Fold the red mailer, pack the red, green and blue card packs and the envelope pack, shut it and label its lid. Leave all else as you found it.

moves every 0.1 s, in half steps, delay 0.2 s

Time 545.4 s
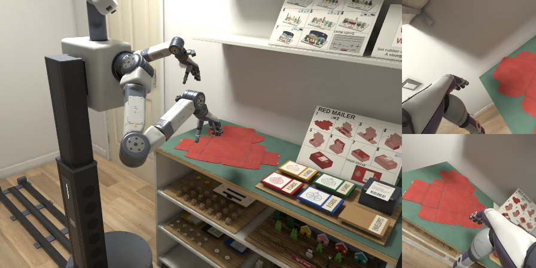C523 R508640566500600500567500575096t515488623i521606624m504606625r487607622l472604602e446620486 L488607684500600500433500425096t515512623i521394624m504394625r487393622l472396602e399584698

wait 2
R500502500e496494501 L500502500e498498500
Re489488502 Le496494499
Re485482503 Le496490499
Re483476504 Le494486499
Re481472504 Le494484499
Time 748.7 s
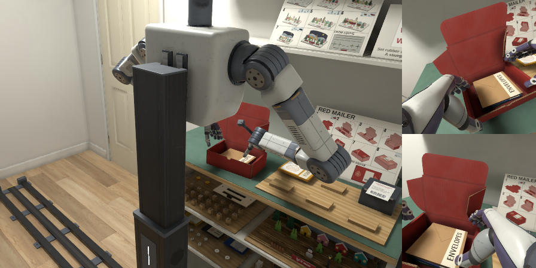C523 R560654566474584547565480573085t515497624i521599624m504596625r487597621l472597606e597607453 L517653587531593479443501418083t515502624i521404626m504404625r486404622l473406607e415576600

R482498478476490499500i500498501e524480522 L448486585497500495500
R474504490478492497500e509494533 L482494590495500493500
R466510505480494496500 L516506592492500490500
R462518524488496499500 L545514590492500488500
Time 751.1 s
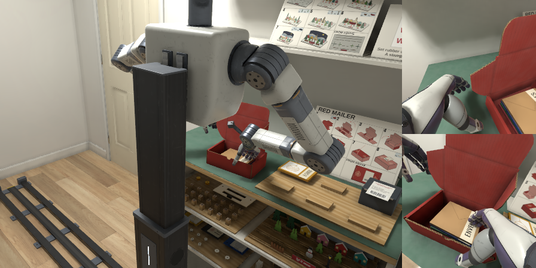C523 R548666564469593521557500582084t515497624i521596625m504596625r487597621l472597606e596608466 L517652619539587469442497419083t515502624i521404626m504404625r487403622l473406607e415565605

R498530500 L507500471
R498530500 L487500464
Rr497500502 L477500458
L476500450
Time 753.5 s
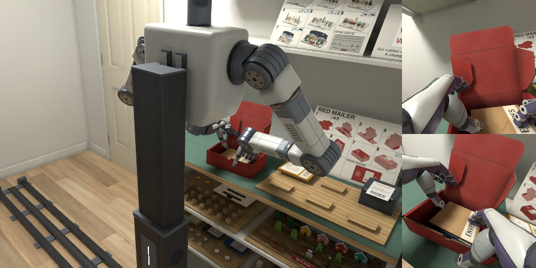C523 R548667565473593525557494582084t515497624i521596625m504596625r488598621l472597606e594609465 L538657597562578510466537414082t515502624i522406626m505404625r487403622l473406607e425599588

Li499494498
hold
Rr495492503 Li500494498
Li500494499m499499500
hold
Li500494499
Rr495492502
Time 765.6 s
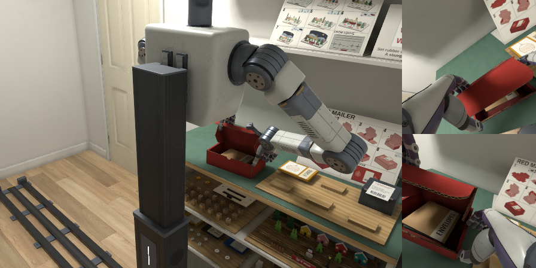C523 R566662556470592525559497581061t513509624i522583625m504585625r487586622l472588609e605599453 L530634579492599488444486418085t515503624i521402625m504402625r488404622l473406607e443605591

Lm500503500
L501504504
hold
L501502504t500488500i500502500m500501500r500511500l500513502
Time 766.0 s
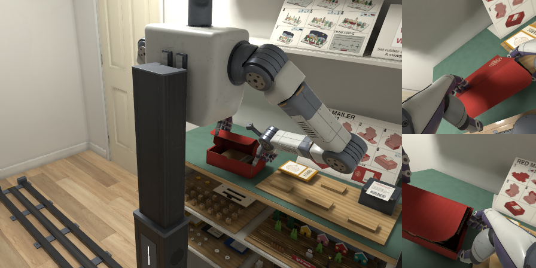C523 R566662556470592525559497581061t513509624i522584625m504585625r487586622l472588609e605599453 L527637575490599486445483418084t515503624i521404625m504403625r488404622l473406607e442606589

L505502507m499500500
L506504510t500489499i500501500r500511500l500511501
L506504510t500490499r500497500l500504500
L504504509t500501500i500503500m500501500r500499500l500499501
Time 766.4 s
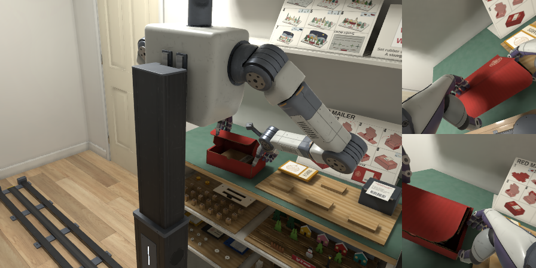C523 R566662556470592525559497581061t513509624i522584625m504585625r487586622l472588609e605599453 L527637575490599486445483418074t515494625i521405625m504404625r488411622l473416609e442606589

L504502509t500495500i500508500m501504500r500500499l500492500
L504504511t500496500m501505500r500500499l500493500
L504504509t500494500i500507501r500501500
L504504509t500495500i500506501m500504500r500501500l500502500
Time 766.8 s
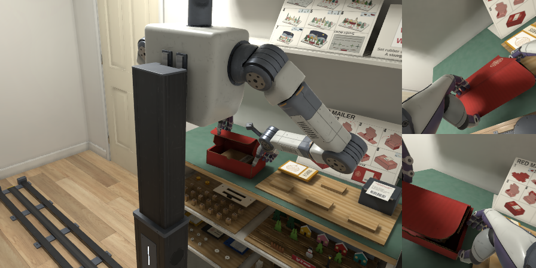C523 R566662556470592525559497581061t513509624i522584625m504585625r487586622l472588609e605599453 L528637576490599486445483418068t515489624i521407625m504405625r488411622l473418610e442606589

L506504510t500495500i500506500m500504500l500504500
L504506509503502497500
L503508507510502494500t500496500i500505500m500503500r500501500l500502499
L501510504514500491500t500496499i500504500m500503500l500502500
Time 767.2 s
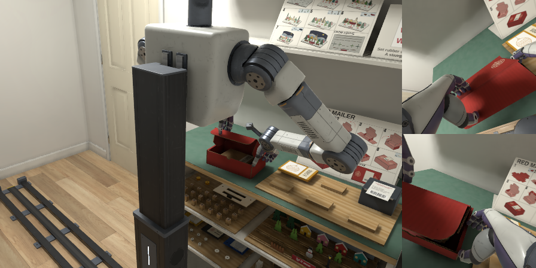C523 R566662556470592525559497581061t513509624i522584625m504585625r487586622l472588609e605599453 L529637578490598486445483418056t515483624i521413626m504410625r488413621l473414610e442606589

L501510504515500489500t500495499i500504500m500503500r500501500l500503500
L500510502520500486500i500503500m500503500e479498493
L498512500524500483500t500496500i500503500m500503500r500501500l500503500
L498514498527500479500t500496500i500503500
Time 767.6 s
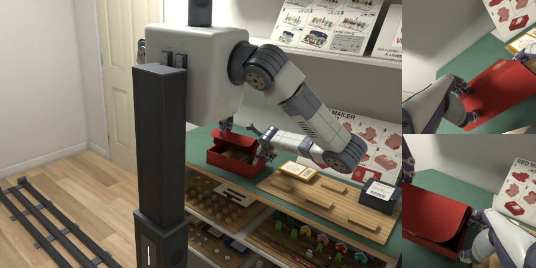C523 R566662556470592525559497581061t513509624i522584625m504585625r487586622l472588609e605599453 L529639579496600494443493418048t515480624i521419625m504414625r488414621l472417609e440606588

L497516497529500480500t500495500m500502500r500501500l500502500
L497516497529500480500i500503500m500502500l500502500
L496518499531500478500t501495499m500502500r500501500l500502500
L498518500531500478500i500503500m500502500l500502500
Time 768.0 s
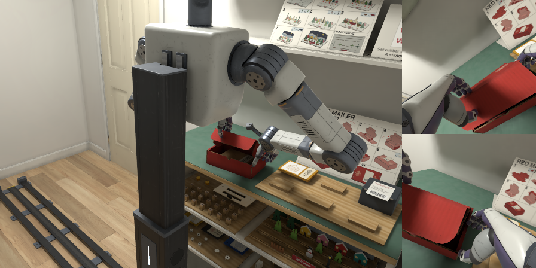C523 R566662556470592525559497581061t513509624i522584625m504585625r487586622l472588609e605599453 L529641578508599513444515419043t515478624i521422625m504417625r488414621l472420609e434607585

L498520500530500478500t500495499m500502500e482506480
L498520500530500478500i500503500r500501500l500501500e487506483
L498520500531500478500l500501500
L498522500531500478500t500496500m500501500
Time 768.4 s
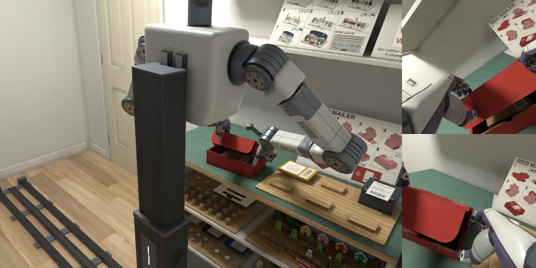C523 R566662556470592525559497581060t513509624i522584625m504585625r487586622l472588609e605599453 L529643578522592533448540424039t515476623i521423625m504420625r488415621l472423609e429608580

L500522502530500478500t500496500l500501500
L498526500529500480500i500502500m500502500r500501500l500502500
L498526500529500480500t500498500
L497534497531500478500t500499500l500502500
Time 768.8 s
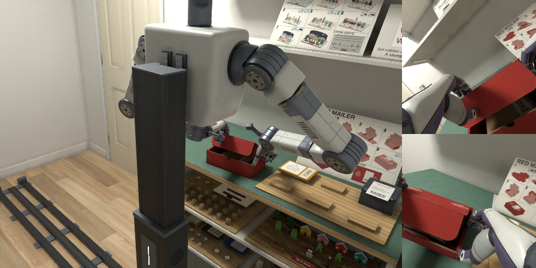C523 R566662556470592525559497581060t513509624i522584625m504585625r487586622l472588609e605599453 L528646577535578551456562435036t515474624i521425625m504421625r488416621l472424609e427610576

L497540497531500478500t500501500
L495538495517500487500
L495528495493500503500e503502497
L495518495476500515500t500501501
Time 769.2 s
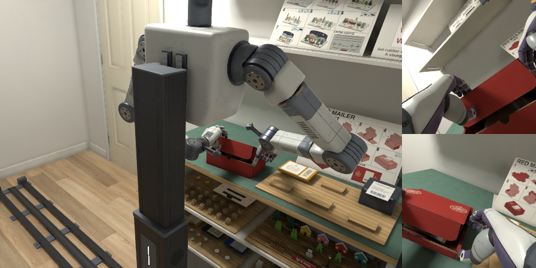C523 R566662556470592525559497581060t513509624i522584625m504585625r487586622l472588609e605599453 L527650576544562564464578449034t515473624i521425626m504422625r488417621l472426609e429613571

L497512497470500522500i499500500
L496508499470500522500
L498508500469500522500t500507500m499503500r499507500l500496500
L498508500469500522500i500502499
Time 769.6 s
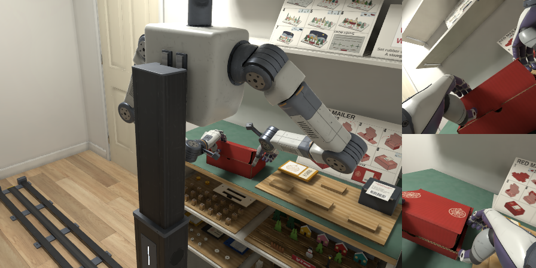C523 R566662556470592525559497581060t513509624i522584625m504585625r487586622l472588609e605599453 L526655574541569559461572443037t515475624i521423626m504422625r488417621l472426609e428613571

L498512500469500522500
L497518497469500522500i501502500m500502500r500502500e503494515
L497528497470500522500m500503500e507496514
L498532500476500517500e508498510
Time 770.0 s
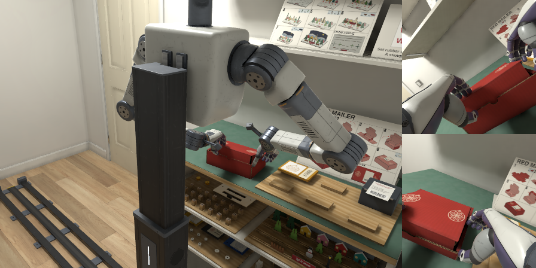C523 R566662556470592525559497581060t513509624i522584625m504585625r487586622l472588609e605599453 L525657572529586543451552430043t515481624i521424625m504423625r487423621l472422609e426611573

L500530500486500509500
L502526502493500505500i500499500m501503499
L502526502495500503500
L501520504
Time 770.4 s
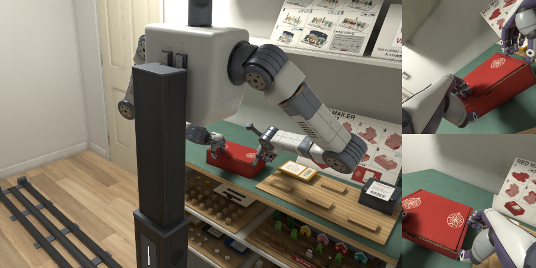C523 R566662556470592525559497581061t513509624i522584625m504585625r487586622l472588609e605599453 L524663571519594528447534423042t515482624i521425626m504424626r487424621l472422609e427611575

L500520502
Li499500500m501502501
hold
L502518502495500505500i499501500
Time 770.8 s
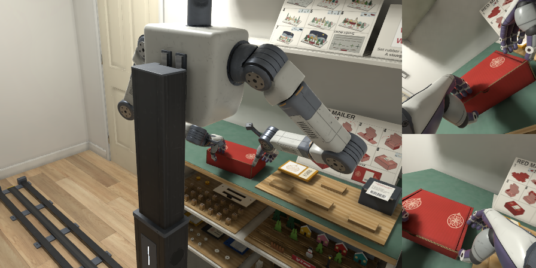C523 R566662556471592525559497581060t513510624i522585625m504585625r487586622l472588609e605599453 L524665571519594527447533422043t515482624i522424625m504424624r487424621l472422609e427611574

Lm501503502
hold
hold
Re479520493
Re460538479 Li500502500
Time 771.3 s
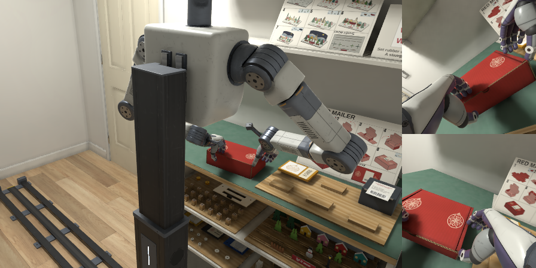C523 R566662556471592525559497581060t513510624i522585625m504585625r487586622l472588609e605599453 L524665571519594527447533422043t515482624i521424625m504424624r487424621l472422609e428611574

Re446546474 Lm501503502
Re440546474
Re435546477
Re431546478 L500520502m501502502
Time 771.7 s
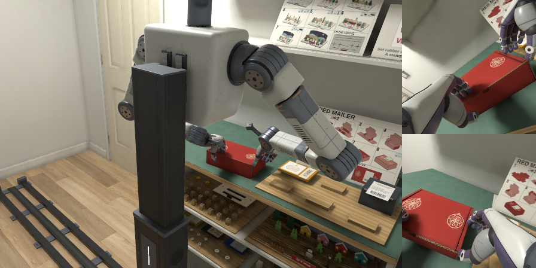C523 R566662556471592525559497581060t513510624i522585625m504585625r487586622l472588609e599605449 L524665571519594528447533422042t515482624i521424625m504424625r487424621l472422609e428611574

Re428544482 Lm501502503
R498520502e423542487
Re420540490 Lm500502503
Re415538495
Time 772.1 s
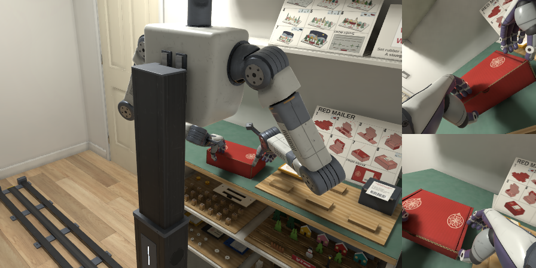C523 R566662556470592525559497581060t513510624i522585625m504585625r487586622l472588609e587613443 L524665571519594528447533422042t515482624i521424625m504424625r487424621l472422609e428611574

Re410534498 Li500499500
Re407530504
R500492498494500501500e432520503 L500494508493502503500
R504450493494502499500e471508500 L500454516491506504500
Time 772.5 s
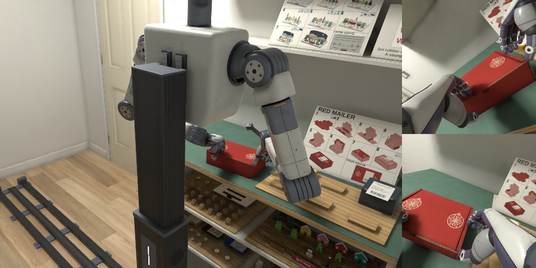C523 R566662556470592525559497581060t513510624i522584625m504585625r487586622l472588609e570620441 L524664571519594528447533422042t515482624i521425625m504424625r487424621l472422609e428611574

R524428475500504492500e499494475 L505432542487514505500
R548442443506508481500t501499500e506478438 L504440562482522506500m500499498
R561468417512510476500i500501500 L501458578480528508500
R567480410514512472500 L500468584478530507500
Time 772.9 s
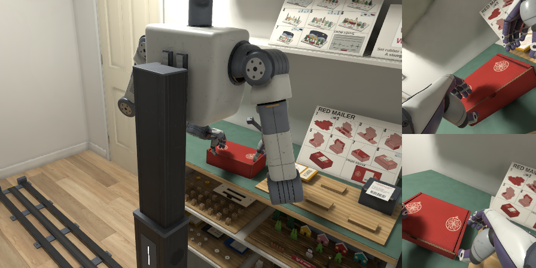C523 R568654554473593524560497580061t515509624i521585625m504585625r487586622l472588609e562622440 L524657574517596522443528423041t515482624i521425625m504426628r487424621l472422609e425607579

R569486413514512472500 L502474584476532507500
R570490415512512472500 L503476587476530507500
R570490415513514470500 L503476589475530509500
R571490413513514470500 L503474587475530509500
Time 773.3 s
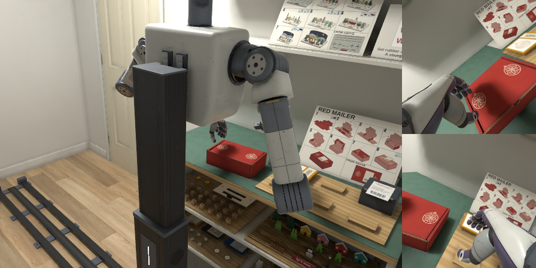C523 R582649537492594534564478574062t515509624i521586625m504585625r487586622l472588609e561614420 L524650590515599504426514434042t515482624i521425625m504425626r487424621l472422609e420588595

R572494416515512471500 L502478564481522504500
R576502419515510471500 L501488533
R579512423516510473500
R584520427516508473500
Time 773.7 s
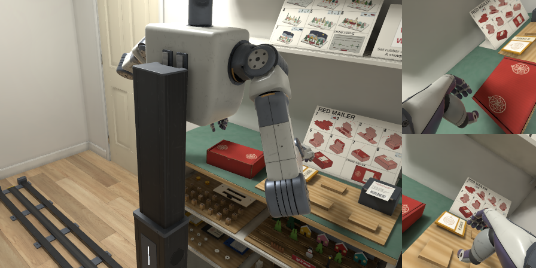C523 R598646520515589543564458565062t515508624i521586625m504585625r487586622l472588609e552605405 L524645606509599486414501449042t515482624i521425625m504425626r487424621l472422609e419573604

R587526431516506473500
R588532436518504473500
R589536440518502473500
R589536442518502473500 L500502500500502500500
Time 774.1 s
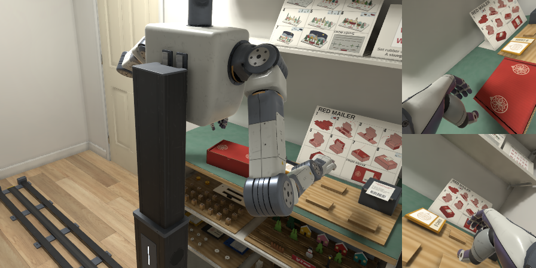C523 R616649505533579551557440556062t515508624i521586625m504585625r487586622l472588609e540604403 L524645607509598485414500449042t515482624i521425625m504425626r487424621l472422609e419572605

R589536442518502473500
R589534442518504475500e532542560 L500500500
R589534442518504475500e552538563
R589536442518502475500e574532562
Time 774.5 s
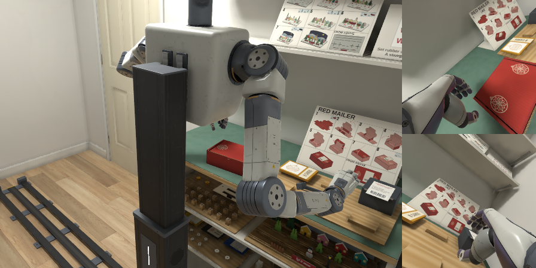C523 R634656493547564561545423546062t515508624i521586625m504585625r487586622l472588609e540612412 L524645607509598485413500450042t515482624i521425625m504425626r487424621l472422609e419572605

R567528458513502480500
R533514479
hold
hold
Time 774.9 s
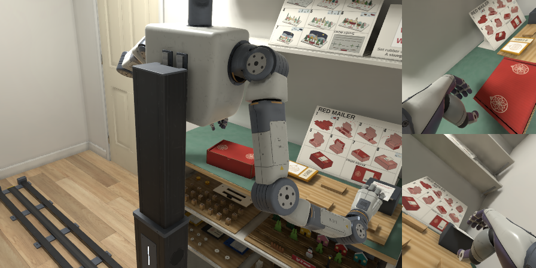C523 R651661483557549566533413536062t515508624i521586625m504585625r487586622l472588609e552618424 L524645607509598485413500450042t515482624i521425625m504425626r487424621l472422609e419572605

hold
hold
hold
R502502500 L502500500
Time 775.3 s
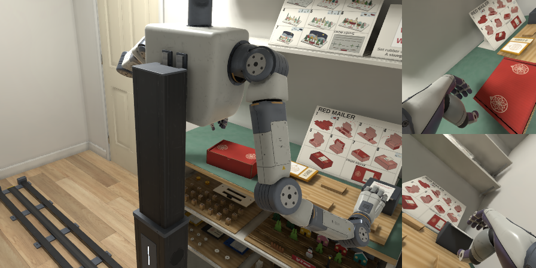C523 R653662482558547566531412535062t515508624i521586625m504585625r487586622l472588609e553619425 L524645607509598485413500450042t515482624i521425625m504425626r487424621l472422609e419572605

L502500500
hold
R500500500
hold
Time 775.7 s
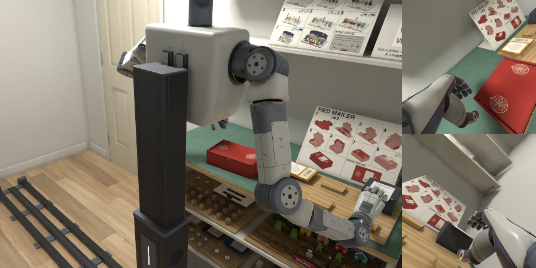C523 R653662482558547566531412535062t515508624i521586625m504585625r487586622l472588609e553619425 L524645607509598485413500450042t515482624i521425625m504425626r487424621l472422609e419572605

hold
R517500508t500508500i500493500m500493500r500493500l500492500
R533500518t500513500i500488500m500488500r500488500l500488500
R542498524i500488500m500489500r500488500l500489500
R540500523t500505500i500498500m500499500r500494500l500496500
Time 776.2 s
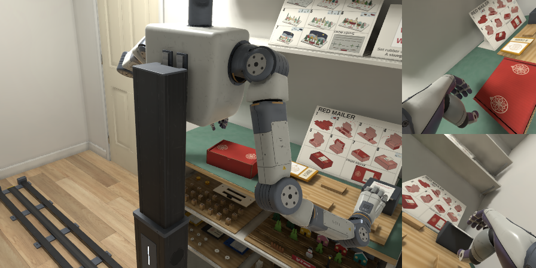C523 R654662483558547566531412535060t515510624i521585625m504584625r487585622l472586609e554619426 L525645607509598485413500450042t515482624i521425625m504425626r487424621l472422609e420572605

R532500522t500501500i500497500m500498500r500497500l500498500
R522500519t500503499i500497499m500497499
R516498518t501512498i499491499m500494499
R516500520t500503500i500498500m500499500
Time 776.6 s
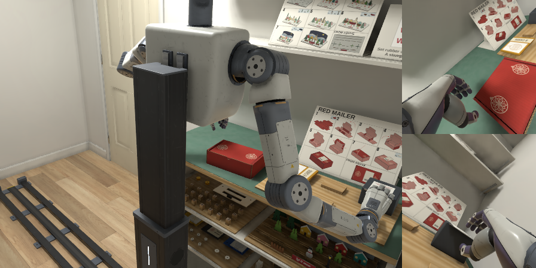C523 R662662487558547566531412535041t515520624i521575625m504576626r487574622l472576609e562619430 L525645607509598485413500450042t515482624i521425625m504425626r487424621l472422609e420572605

R518500520t500508499i500496500m500498500
R518500520t499494502i500504501m500501501
R511500513t499494501
hold
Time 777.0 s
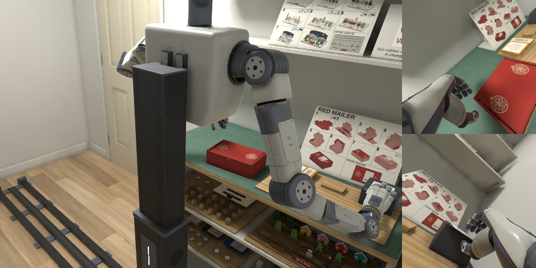C523 R665662491558547566531412535029t516527623i521569625m504572625r487573622l472575609e565619433 L524645607509598485413500450042t515482624i521425625m504425626r487424621l472422609e420572605

Rt500497500i500501500m500501500
hold
hold
hold
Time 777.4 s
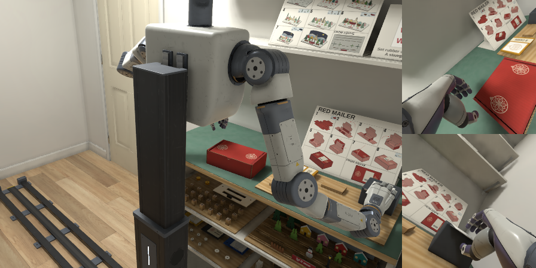C523 R667662493558547566531412535036t515521624i521573626m504572626r487573622l472575609e567619434 L525645607509598485413500450042t515482624i521425625m504425626r487424621l472422609e420572605

hold
hold
R500498500
hold
hold
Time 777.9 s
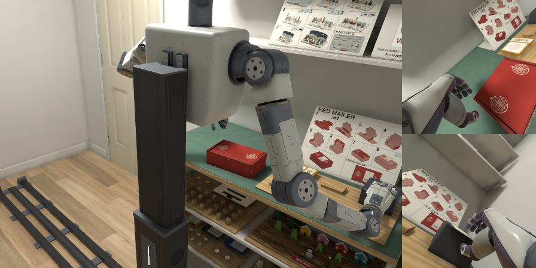C523 R667662493558547566531412535037t515521624i521572626m504573626r487573622l472575609e567619434 L525645607509598485413500450042t515482624i521425625m504425626r487424621l472422609e420572605

hold
Rt501509501i501496501m500496501
Rt501512500i501491498m500491497
Rt501513499i501491498m500491497
Rt502515498i500491498m500491497
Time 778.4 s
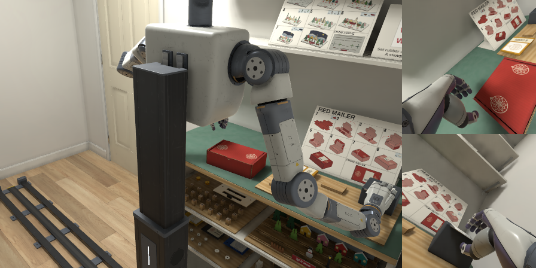C523 R667662493558547566531412535031t515525625i521571626m504571626r487573622l472575609e567619434 L525645607509598485413500450042t515482624i521425625m504425626r487424621l472422609e420572605

Rt502515497i500493498m500493497
Rt502513497i500493498m500493497
Ri499493498m501493498
Rt501506498i499494498m501494498
